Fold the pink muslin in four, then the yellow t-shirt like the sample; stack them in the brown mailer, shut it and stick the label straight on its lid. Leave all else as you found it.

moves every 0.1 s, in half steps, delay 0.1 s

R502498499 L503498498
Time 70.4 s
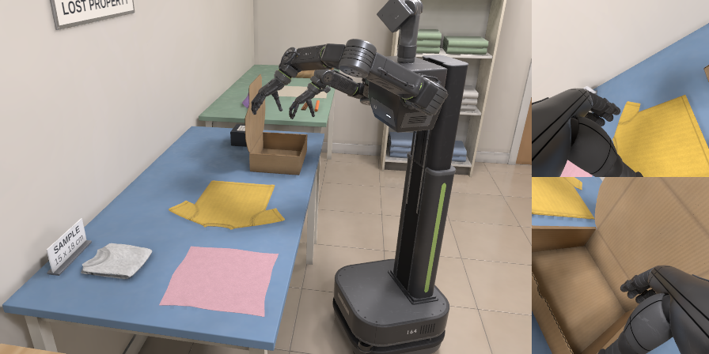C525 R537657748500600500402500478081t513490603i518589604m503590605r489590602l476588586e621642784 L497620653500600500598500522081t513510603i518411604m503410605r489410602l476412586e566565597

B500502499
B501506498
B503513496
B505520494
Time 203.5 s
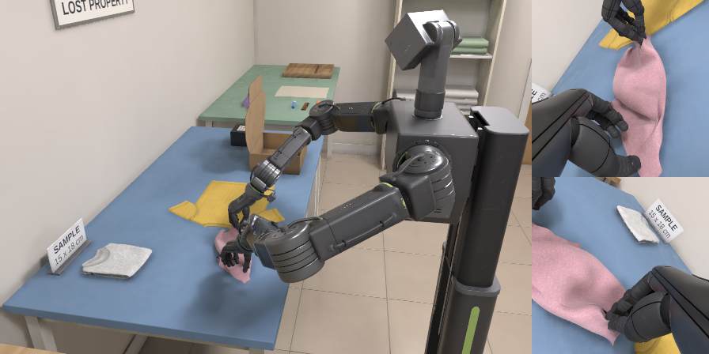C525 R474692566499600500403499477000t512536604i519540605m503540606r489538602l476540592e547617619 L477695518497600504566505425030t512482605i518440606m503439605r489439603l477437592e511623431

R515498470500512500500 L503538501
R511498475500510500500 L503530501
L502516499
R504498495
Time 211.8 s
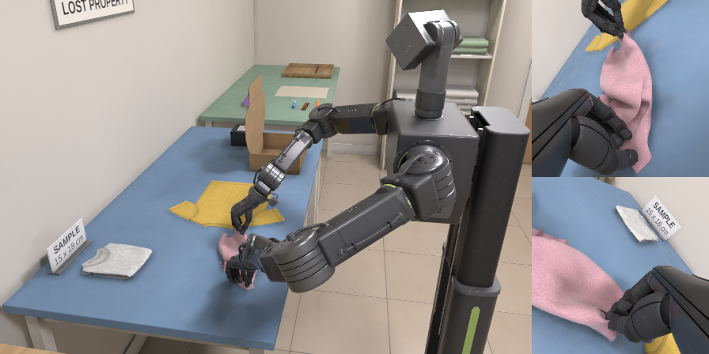C525 R476692561499600500401499483000t512536604i519540605m503540606r489538602l476540592e547620617 L480701509497600506552507415010t512475605i517453606m504452606r490451602l476452592e514623424

Lt500493499i500507498m500506499r500505500l501506500
L502504499t500494500m500505500r500505500
Lt500496500i500503499m500504500r500505500l500503499
L502504499t501495500r500504500
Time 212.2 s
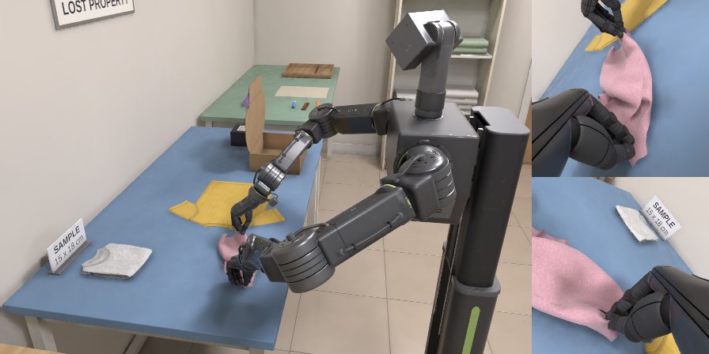C525 R476692561499600500401499483000t512536604i519540605m503540606r489538602l476540592e547620617 L480701509497600506552507415000t512469604i518460605m504459605r490458602l477459592e514623424

Lt501494500
Lt501493500
Lt501492499
Lt502483494i499508497m500505498
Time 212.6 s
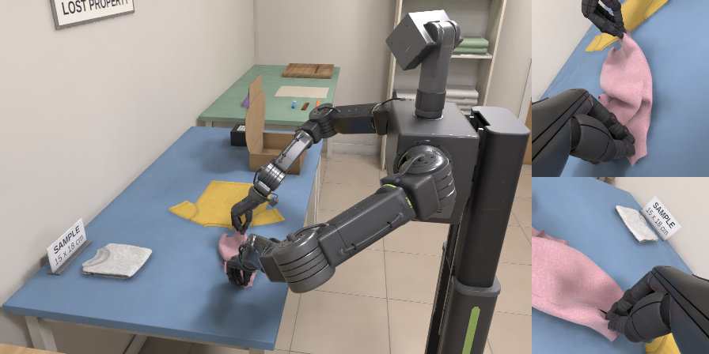C525 R476692561499600500401499483000t512536604i519540605m503540606r489538602l476540592e547620617 L480701509497600506552507415000t512467606i518459605m503461606r490462602l477460591e514623424

Lt504469485i497516492m501509495
Lt506460476i496521488m502512493
Lt506464478m502510494
L502504499t506467480
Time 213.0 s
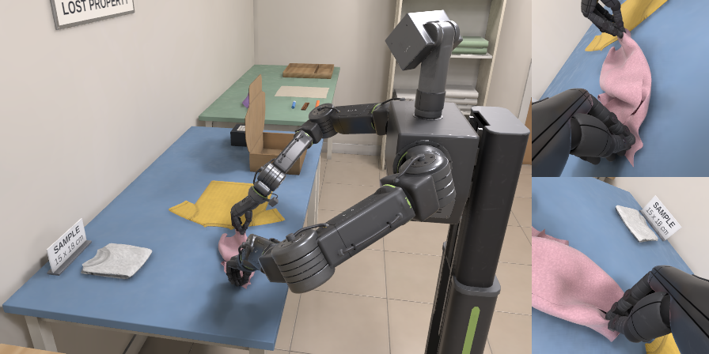C525 R476692561499600500401499483000t512536604i519540605m503540606r489538602l476540592e547620617 L480701509496600506552507415000t512458603i519460605m503463605r490462602l477460591e514624424

hold
Lt506470481
hold
L503504498
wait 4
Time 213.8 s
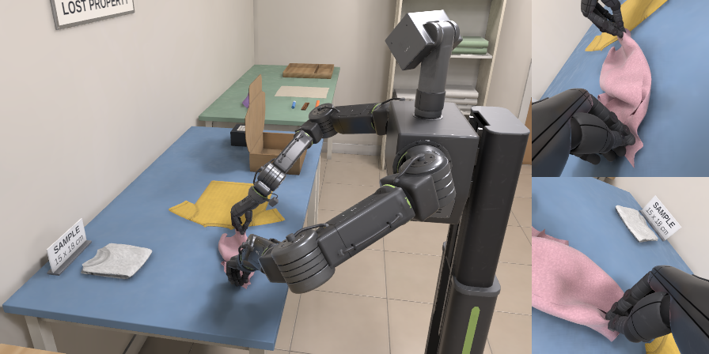C525 R476692561499600500401499483000t512536604i519540605m503540606r489538602l476540592e547620617 L480701509496600506552507415000t512455603i519460605m503464604r490462602l477460591e514624424

hold
hold
hold
hold
hold
hold
Lt506471481
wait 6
L502506499
Lm501504498
Li496519489
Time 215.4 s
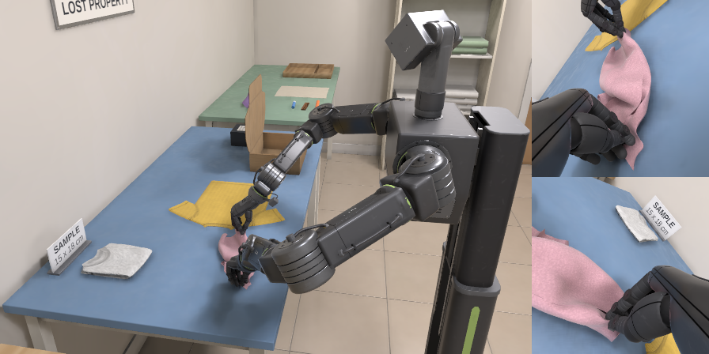C525 R476692561499600500401499483000t512536604i519540605m503540606r489538602l476540592e547620617 L480701509496600506552507415000t511453602i519461604m504468602r490462602l477460591e514624424

L503506498
Lm501504497
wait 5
Lt507476484
hold
hold
hold
hold
L503508498
hold
hold
L502502496
L502496496
L502490496
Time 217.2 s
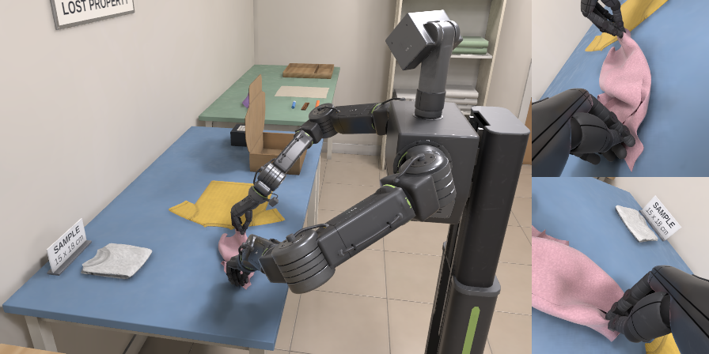C525 R476692561499600500401499483000t512536604i519540605m503540606r489538602l476540592e547620617 L480701509496600506552507415000t511451601i518462604m504467602r490462602l477460591e514624424

L503482498
L503476498
L502474499
L502474499
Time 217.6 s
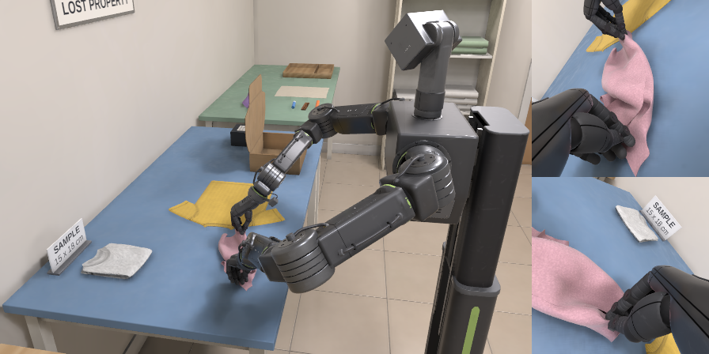C525 R476692561499600500401499483000t512536604i519540605m503540606r489538602l476540592e547620618 L480699509497600506552507415000t511451601i518462604m504467602r490462602l477460591e514623423

L501476497
L501480497t502512504i499497501m499491503r500496500l500497500
L502482499l500496500
hold
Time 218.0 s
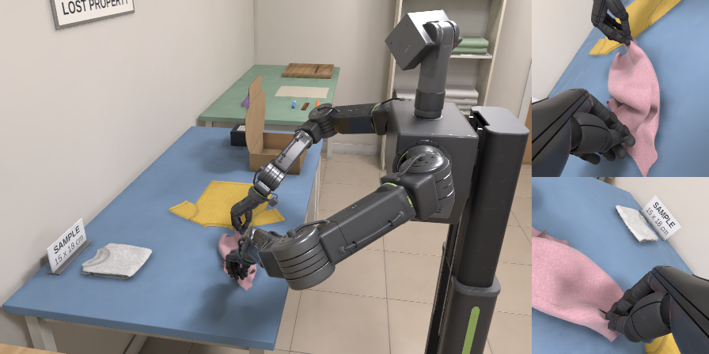C525 R476692561499600500401499483000t512536604i519540605m503540606r489538602l476540592e547620617 L480695509497600506552507415000t511452601i518460605m504467602r490461602l477460591e514620422

Lt502501500i499504498m500494503
Lt501502500i500504499m499494504
Lt501504501i501502500m499493504
Lt500508501i501500500m499492504
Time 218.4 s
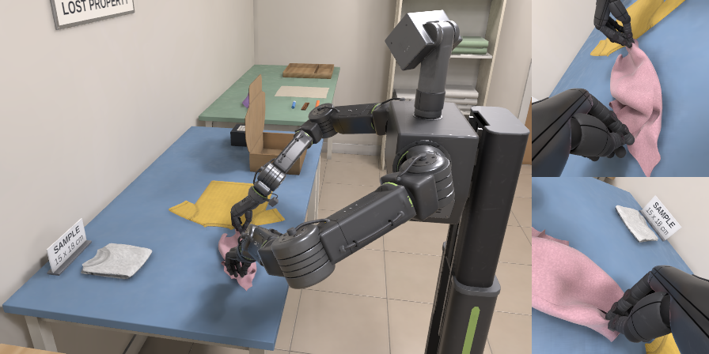C525 R476692561499600500401499483000t512536604i519540605m503540606r489538602l476540592e547620617 L480694509497600506552507415000t511453601i518459605m504466601r490458602l477456591e514619421

Lt499510502i501499500
Lt499508501m498492504
Lt499505501i501500500
Lt498504501
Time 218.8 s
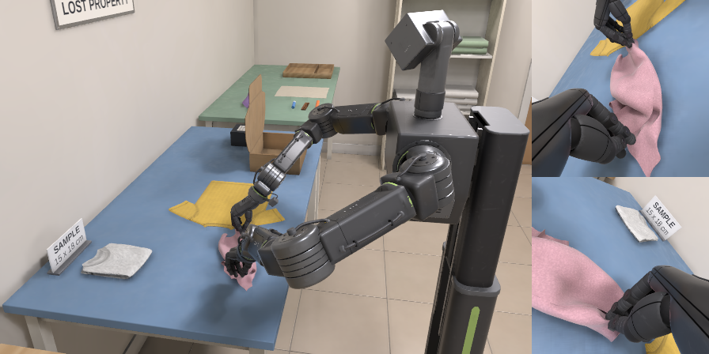C525 R476692561499600500401499483000t512536604i519540605m503540606r489538602l476540592e547620617 L480694509497600506552507415000t512456600i520460605m504467600r490458602l477456591e514619421

Li501499500
L503498501500504500500t498510502i502494502m497488506r499495500l499495501
L503498501500508500500t497521503i502485503m497478506r500490500l499489501
L502500503500514500500t497528503i503480504m497472507r500481501l500482500
L502500503498520501500t496528503i501480502m497478505r500486500
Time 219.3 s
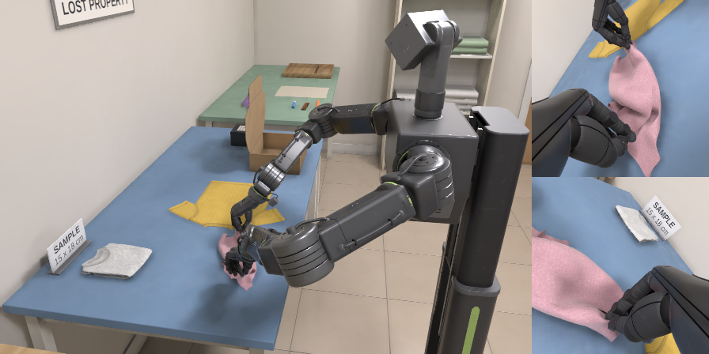C525 R476692561499600500401499483000t512536604i519540605m503540606r489538602l476540592e547620617 L480694509497600506549507413000t512462600i521454607m502458603r489451602l476448592e513619422

L503500505498522501500i499488500m499490500
L502500503498524501500t501505501i498495499m500495500r500497499l501497500
L502500503499526498500i499496498
L504502502499526498500t502500501i499496498
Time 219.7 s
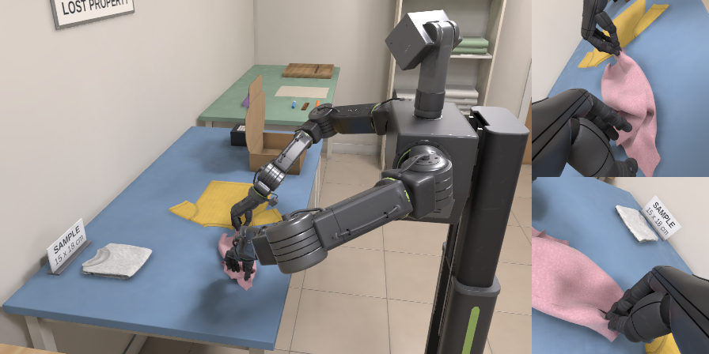C525 R476692561499600500401499483000t512536604i519540605m503540606r489538602l476540592e547620617 L480694510497600505537506407031t510484602i520442609m501440605r489439602l477437592e511614425

L501502502497524499500t501499501i499497498m501499500e484472528
L501504502498524501500t501499501i499498499
L504506502497524499500m501500500
L504506502500526500500i499500499
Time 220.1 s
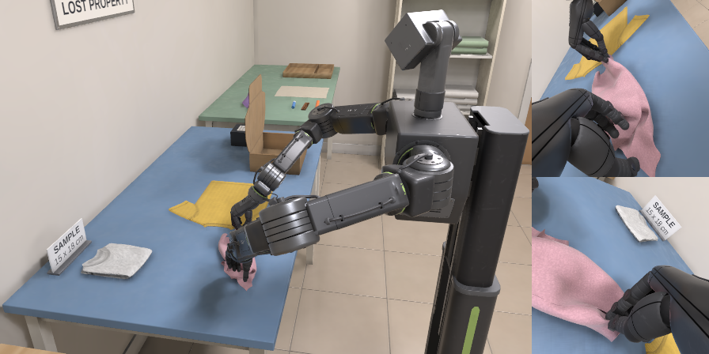C525 R476692561499600500401499483000t512536604i519540605m503540606r489538602l476540592e547620617 L480695510498600505522505403032t511483604i519438607m502438606r489438602l477437592e508608429

L504508502499524498500t501500500
L503512501500522500500i499500499m501500499
L503520498500514500500t501500501m501500500
L503526498
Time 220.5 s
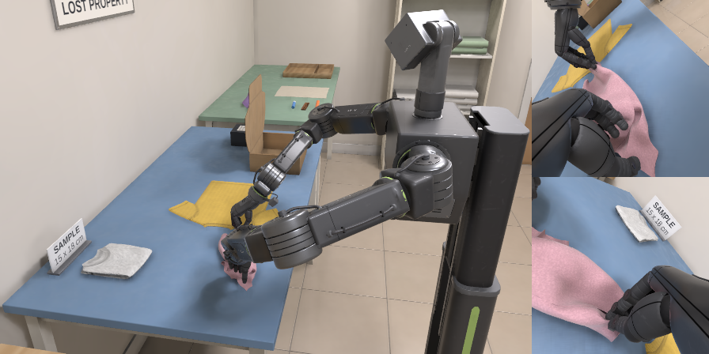C525 R476692561499600500401499483000t512536604i519540605m503540606r489538602l476540592e547620617 L480697510500600504508504400032t512483604i518438605m503439605r489438602l477437592e509615429

L502520499
hold
L503502501
hold
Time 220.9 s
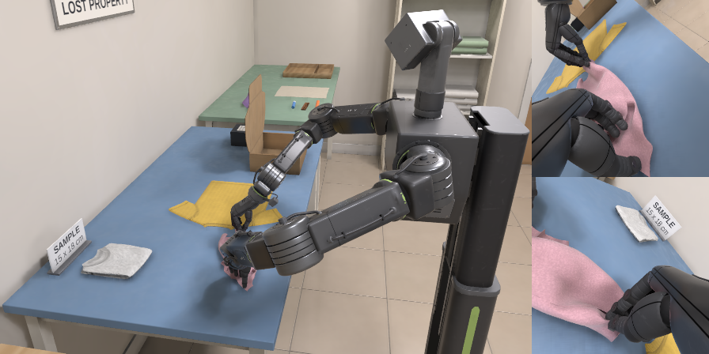C525 R476692561499600500401499483000t512536604i519540605m503540606r489538602l476540592e547620617 L480700510500600504507504400032t512483605i518438605m503438606r489438602l477437592e510619429

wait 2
L502498499
L502500499
L502502499
L503504501
L503504501
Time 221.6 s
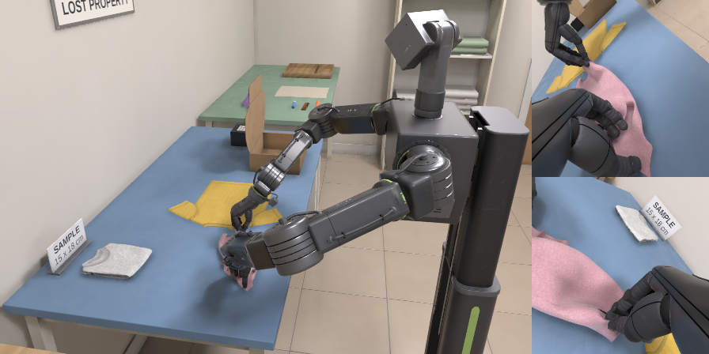C525 R476692561499600500401499483000t512536604i519540605m503540606r489538602l476540592e547620617 L480701510500600504507504400032t512483605i518438605m503438606r489438602l477437592e510619429

L503506501
hold
hold
Lt501499499
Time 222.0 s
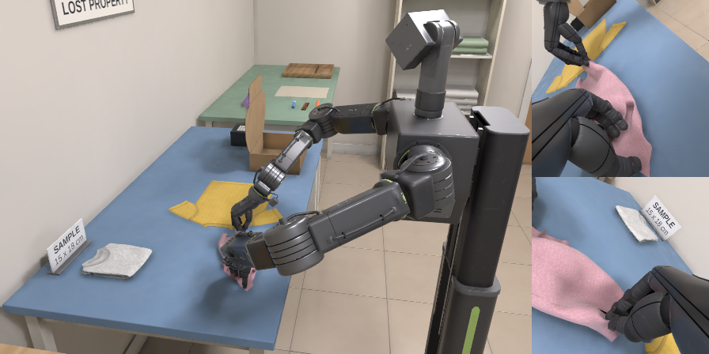C525 R476692561499600500401499483000t512536604i519540605m503540606r489538602l476540592e547620617 L480701510500600504507504400033t512483605i518438605m503438606r489438602l477437592e510619430

hold
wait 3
L504502500498500501500t500497500i500502500m500502499r500505500l500505500
L503504501496500500500t501493499i500504499m500503499r500506500l500506500
L503504501t501492499i500505499m500503499
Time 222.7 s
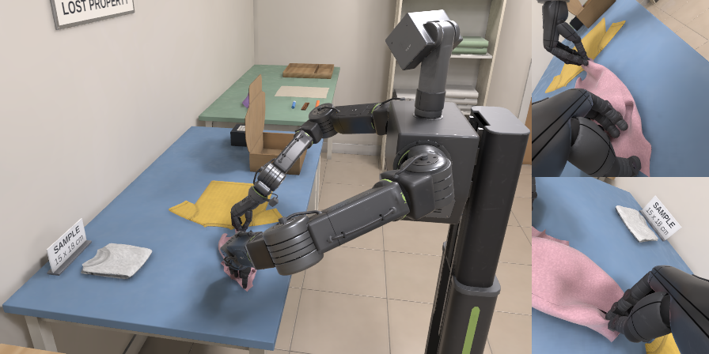C525 R476692561499600500401499483000t512536604i519540605m503540606r489538602l476540592e547620617 L480701510500600503507503400031t512482604i518439605m503440605r489441602l477439592e510619430

L503504501497502499500m500502500r500503500l500503500
Lt500499500i500501500r500502500
L503504498t500501501r500502500l500502500
Lt500502501i500499501m500501501r500502500
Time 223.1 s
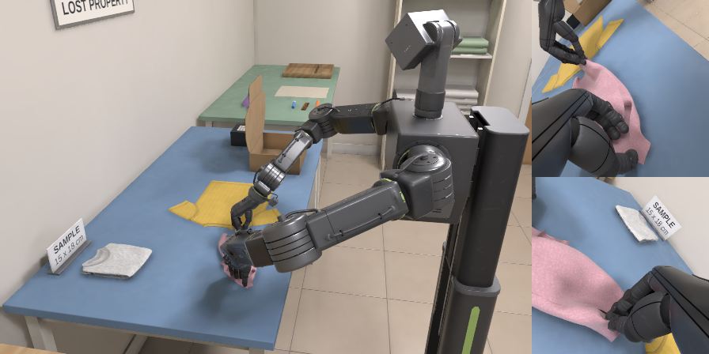C525 R476692561499600500401499483000t512536604i519540605m503540606r489538602l476540592e547620617 L480701510500600501506501400021t513476603i518443604m503442605r489446602l477444592e509618431

Lt500503501l500502500
L503506498r500502500
Lm500501500l500502500
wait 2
Lt500494499i500503499m500503499
L502504496t501482495i500510497m500506498
Lt503471488i499516495m500509497
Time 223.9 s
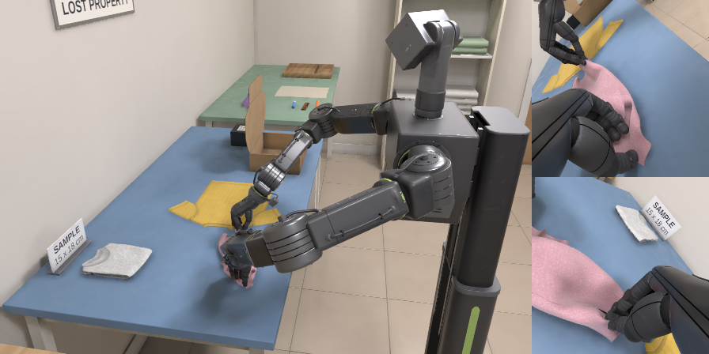C525 R476692561499600500401499483000t512536604i519540605m503540606r489538602l476540592e547620617 L480701510500600502506502400018t513475603i518445604m503444604r489448602l477447592e509618431

L502502496t504473487i499515495m500509497r500502500l500501500
L502500496t503483491i499511496m500508498r500504500l500503500
L502500496t502488494i500511496r500504500l500504500
L502502496t503487493i500513495m501505499r500504500l500504500
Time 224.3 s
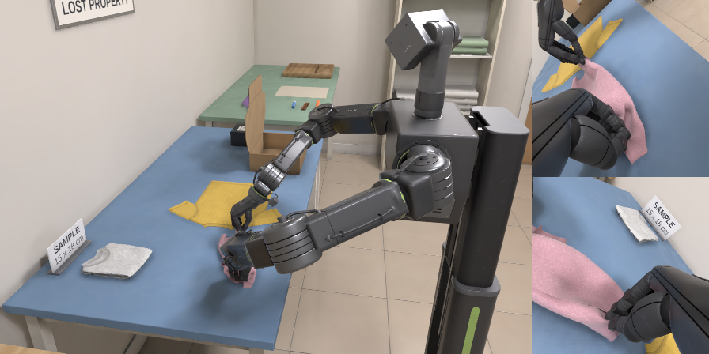C525 R476692561499600500401499483000t512536604i519540605m503540606r489538602l476540592e547620617 L480702510500600501506501400000t513456597i517452603m503454602r489451602l477449592e509619431

L502502496t503487492i500515494m501505499r500504500l500504500
L502504496t503486492i499515494l500503500
L502504496i499515494m500505499r500503500l500503500
Lt503485491i499516494
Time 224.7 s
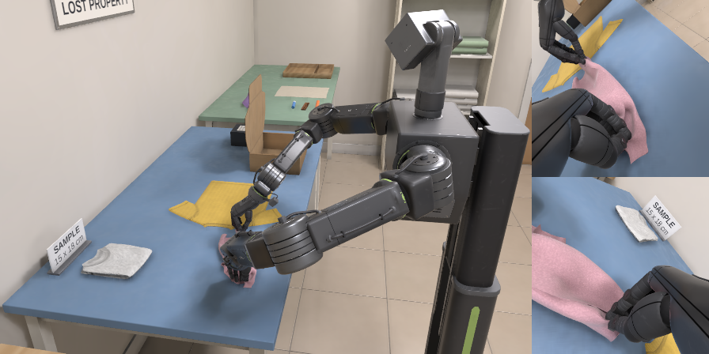C525 R476692561499600500401499483000t512536604i519540605m503540606r489538602l476540592e547620617 L480702510500600502506502400000t513456598i517453603m504456602r489455602l477453592e509619430

Lt503484490m500506498r500502500l500502500
Li497515494m500506498r500502500l500502500
Lt505483490i499515493m501507497r500502500l500502500
L502504499i500516492r500502500
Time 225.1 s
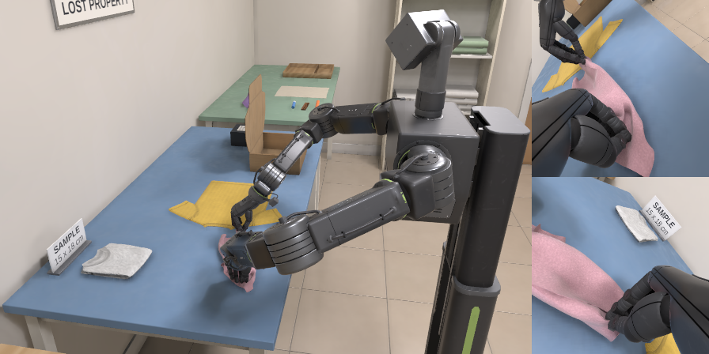C525 R476692561499600500401499483000t512536604i519540605m503540606r489538602l476540592e547620617 L480701509500600502506502400000t512456598i516455604m503457603r489457602l476456592e509619430

L502500499t501508506i501501501m500501502r500504500l500504500
hold
Lt500506505i500503501m499503501
L503502501t500502502i500506499m500504500
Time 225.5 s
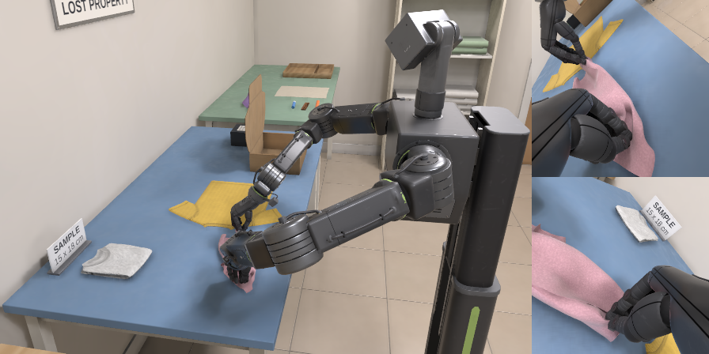C525 R476692561499600500401499483000t512536604i519540605m503540606r489538602l476540592e547620617 L480701509500600502506502400000t512459602i518454606m503458605r489461602l476459592e509618430

Lt501500502i500507499m500504500
Lt501496499m500502499
Lt502484492i498514494m501506496
Lt505469482i497522489m502510494
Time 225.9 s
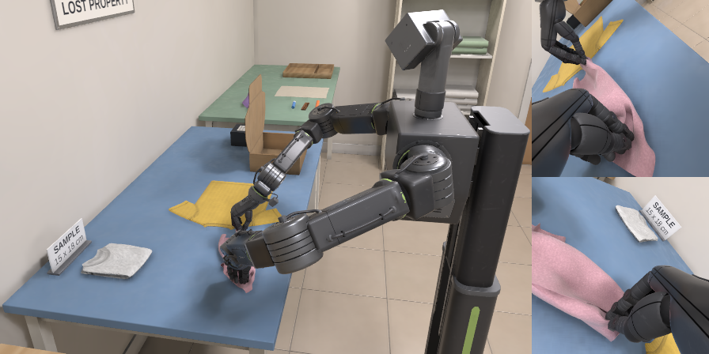C525 R476692561499600500401499483000t512536604i519540605m503540606r489538602l476540592e547620617 L480701510500600501506501400000t512459604i519455606m503460605r489462602l476460592e509618430

Lt506466479i497524488m502512494
Ri496479488
L503498498t507470481
L503492498
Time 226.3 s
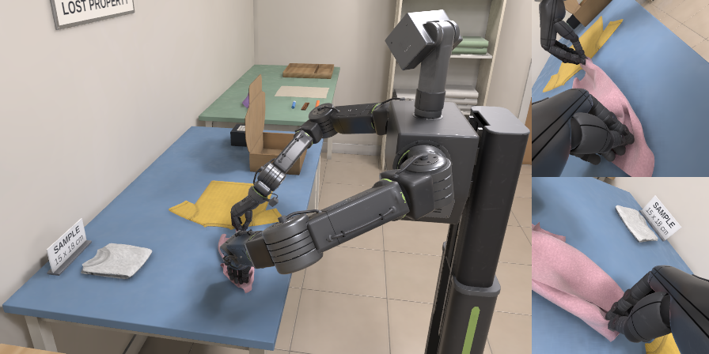C525 R476692561499600500401499483000t512536604i519540605m503540606r489538602l476540592e547620617 L480701509500600501506501400000t511455602i518458605m503462605r489462602l476460592e509618430

L503484498
L502478499
L502476499
L502476499
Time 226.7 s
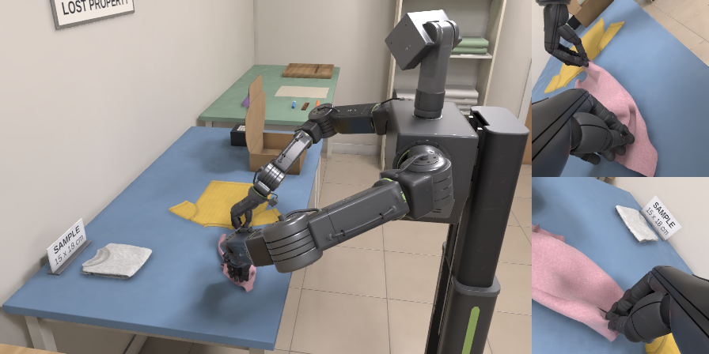C525 R476692561499600500401499483000t512536604i518540605m503540606r489538602l476540592e547620617 L480699509500600501506501400000t511454602i518458605m503462605r489462602l476460592e509617429

L502474499
L502476499
L502478499
L502482499t501509502i499500500m501496500r500496500l501496500
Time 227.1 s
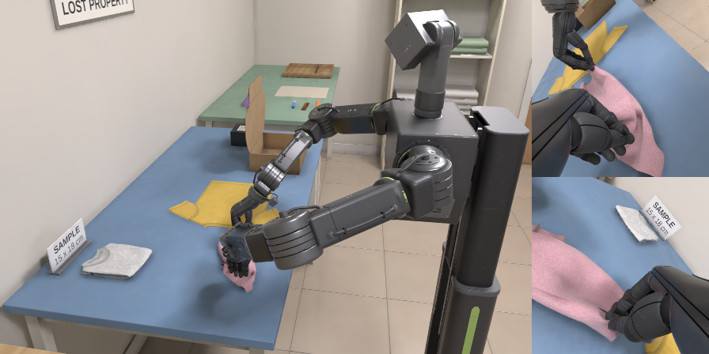C525 R476692561499600500401499483000t512536604i518540605m503540606r489538602l476540592e547620617 L480695509500600501506501400000t511454602i518458605m503462605r489462602l476460592e509614428

Li501500500
Lt500509501
Lt499507500m500498500
Lt499505500
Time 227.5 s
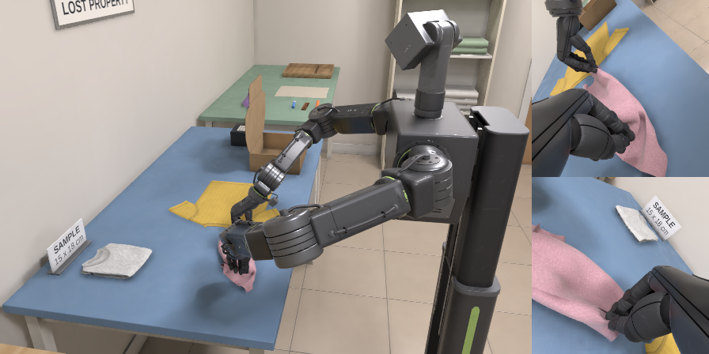C525 R476692561499600500401499483000t512536604i518540605m503540606r489538602l476540592e547620617 L480693509500600501506501400000t513457602i520456606m504460605r489458602l477456592e509613427

Lt498502500i500504499m499499501
Lt498502500i500503499
L503498498500496500500t498508501i501499500m499493501r500496500l499496500
L502498499500490500500t498518502i500489503m499488502r500488501l499491500
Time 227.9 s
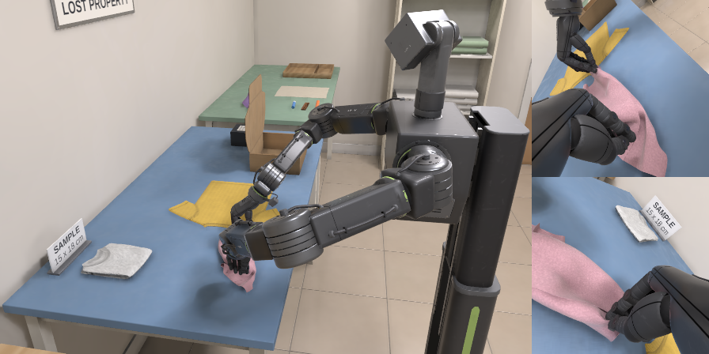C525 R476692561499600500401499483000t512536604i518540605m503540606r489538602l476540592e547620617 L480693509500600501506501400000t512458601i520458606m503461604r489458602l477456592e509613427

L502498499500484500500t498524502i501481503m499483502r500484501l499484500
L502498499500478500500t499520502i500483502m500485501r501490499l500489500
L502498499500472500500i499488500m501490499r500492499l501493500
L502500499500468500500t501503500i499493499l501496499e497480502
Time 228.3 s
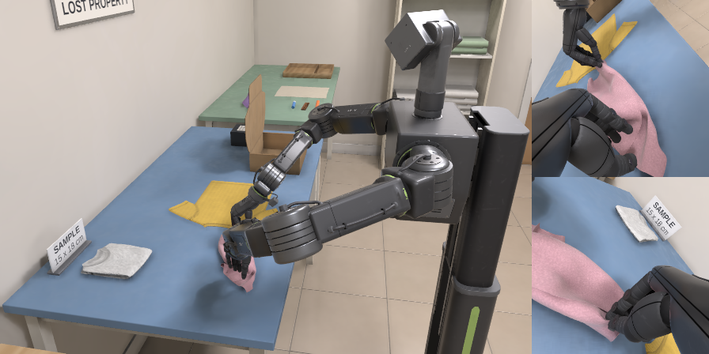C525 R476692561499600500401499483000t512536604i518540605m503540606r489538602l476540592e547620617 L480693509500600501517501401025t510481603i520444608m502443606r490443602l476441592e509611427

L502500499500466500500t501500501i499493499r500497500
L502500499501466502500
L502498499501464502500t501500501i499500498l500499500
L502500499501464502500
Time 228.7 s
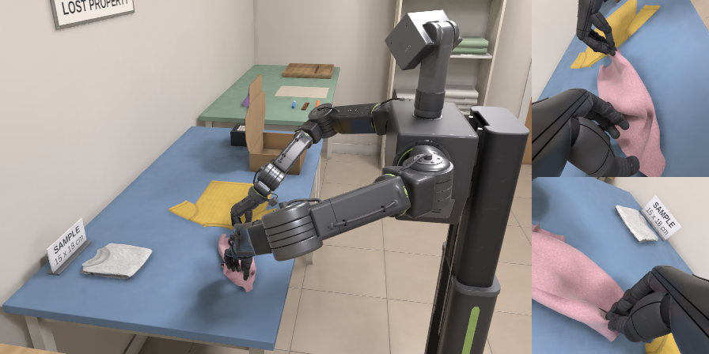C525 R476692561499600500401499483000t512536604i518540605m503540606r489538602l476540592e547620617 L480693508500600501536501407031t511482604i519437607m503440605r490439602l477438591e509609427

L499500498500464500500t501499500i499502498
L499500498500464500500
L500500500500464500500
L502502499501462502500
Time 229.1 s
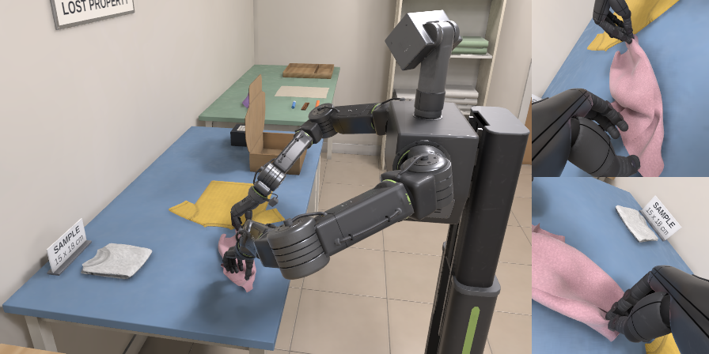C525 R476692561499600500401499483000t512536604i518540605m503540606r489538602l476540592e547620618 L479693508500600501556501417029t512482604i518440605m503440605r490439602l477438591e512616424

L502502499501462502500
L502502499501464502500
L500502500501464502500
L500502500501464502500
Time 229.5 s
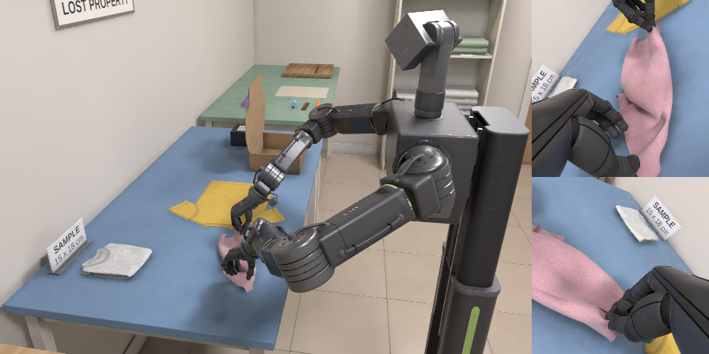C525 R476692561499600500401499483000t512536604i518540605m503540606r489538602l476540592e547620617 L479694508499600501573502432029t512481604i518440605m503440605r490439602l477438591e514622423

L502510499500464500500
L503518501500466500500e501526518
L503524501500468500500e501526521
L502526499500472500500e501524521
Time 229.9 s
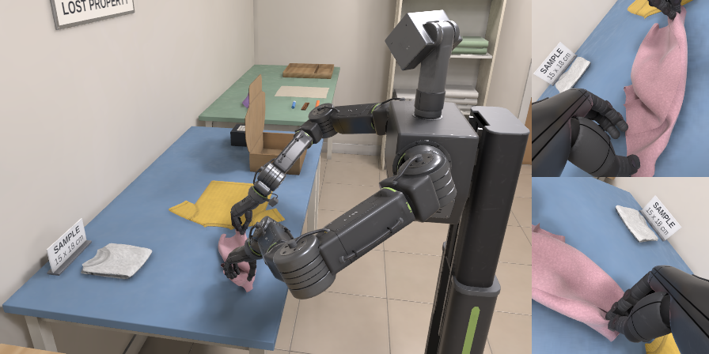C525 R476692561499600500401499483000t512536604i518540605m503540606r489538602l476540592e547620617 L479696508499600501586502449029t512481604i518440605m503440605r490439602l477438591e515627425

L502524499498478501500
L502518499499484503500
L503512501
hold
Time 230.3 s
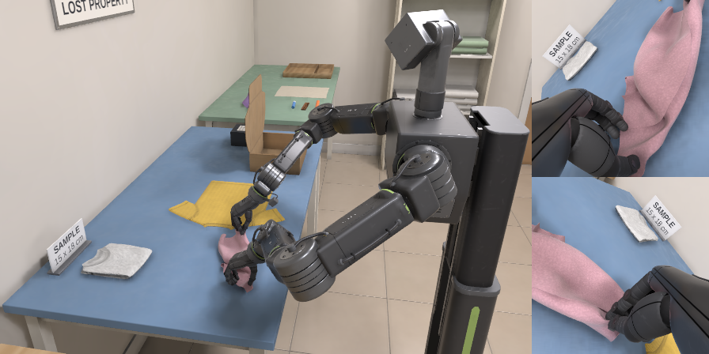C525 R476692561499600500401499483000t512536604i518540605m503540606r489538602l476540592e547620617 L479700508498600501592502461029t512481604i518440605m503440605r490439602l477438591e515631428

hold
L502498499500500500500
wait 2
L502500496
L503502493
L503504493
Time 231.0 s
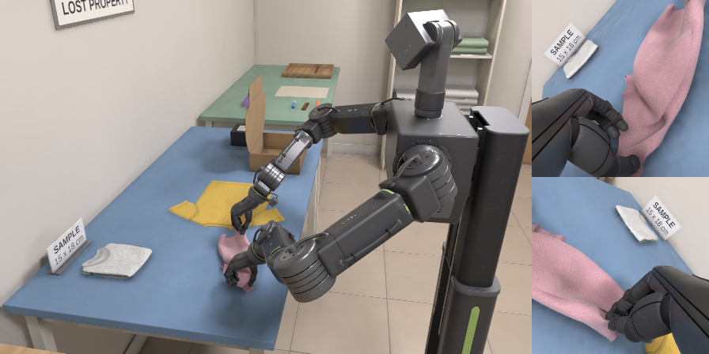C525 R476692561499600500401499483000t512536604i518540605m503540606r489538602l476540592e547620617 L479701508498600501592502462029t512481604i518440605m503440605r490439602l477438591e515632428

L502504496
hold
L502502499
hold
Lt501501501
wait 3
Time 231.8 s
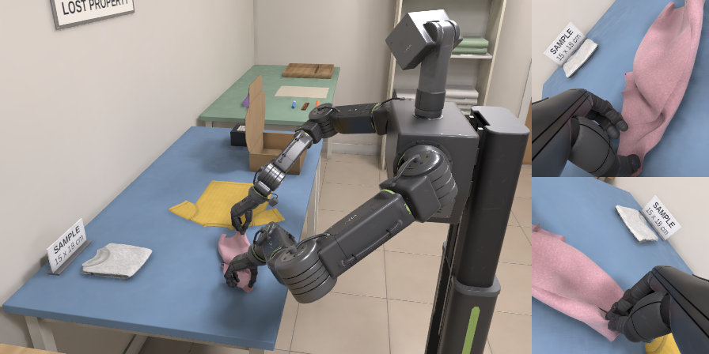C525 R476692561499600500401499483000t512536604i518540605m503540606r489538602l476540592e547620617 L479701507498600501592502462029t512481605i518440605m503440605r490439602l477438591e516632427

Lt500497500i500502500m500502500r500502500l500503500
Lt500495500i500504500m500505500r500505500l500505500
Lt500495500i500504500l500505500
Lt500495500i500504500m500505500r500505500l500505500
Lt500495500i500504500m500505500r500505500l500505500
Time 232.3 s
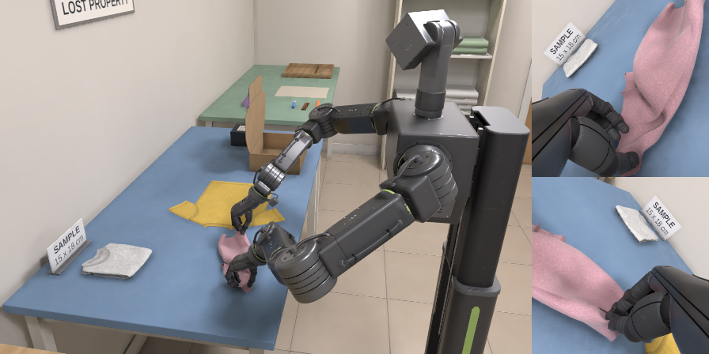C525 R476692561499600500401499483000t512536604i518540605m503540606r489538602l476540592e547620617 L480701507498600501592502462021t512477605i518444605m503445605r490444602l477443592e516632427

Li500504500m500505500r500505500l500505500
Lt500495500i500504500m500505500r500505500l500505500
Lt501495500i500504500m500505500r500505500l500505500
Lt501495500i500504500m500505500r500505500l500505500
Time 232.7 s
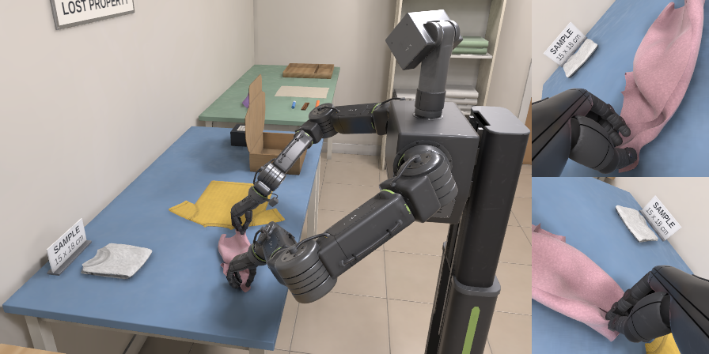C525 R476692561499600500401499483000t512536604i518540605m503540606r489538602l476540592e547620617 L480701507498600501592502462010t512472605i518449605m503451605r490450602l477449592e516632427

Lt500495500i500505500m500505500r500505500l500505500
Lt500495500i500505500m500505500r500505500l500505500
L502504499t500495500i500505500m500505500r500505500l500505500
Lt500494500i500505500m500505500r500505500l500505500
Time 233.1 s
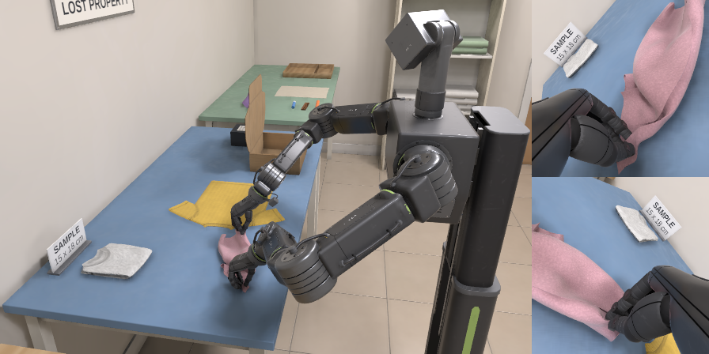C525 R476692561499600500401499483000t512536604i518540605m503540606r489538602l476540592e547620617 L479701507498600501592502462000t512467605i518453606m503457606r490456602l477456592e516632427

L502504499t500495500i500506499m501505500r500505500
L502504499t500498499i500508498m501503499
L502504499t501487496m501505498
Lt503471488i498515493m501510495
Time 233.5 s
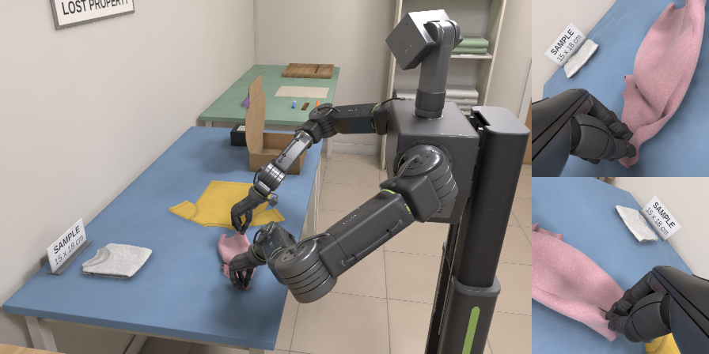C525 R476692561499600500401499483000t512536604i518540605m503540606r489538602l476540592e547620617 L479701507498600501592502462000t512469606i519456606m503458607r489462602l477460592e516632427

Lt505458479i497521490m501513493
Lt506456476i497523488m501514492
hold
L502504499
